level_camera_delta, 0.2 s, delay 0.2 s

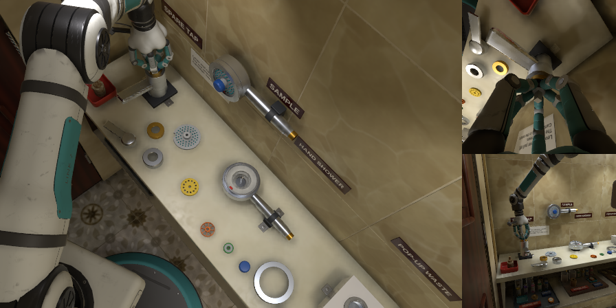R -130 931 669, 8 99 -9, 87 -3 48, 17, tips 0 -17 145, 16 -5 145, 9 13 145, -10 13 145, -16 -5 146. Camera 1073, 9 92 39, 100 -10 0

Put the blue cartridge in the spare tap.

R500500500500500500499t500499500i501500500m500501500r499500500l499500500
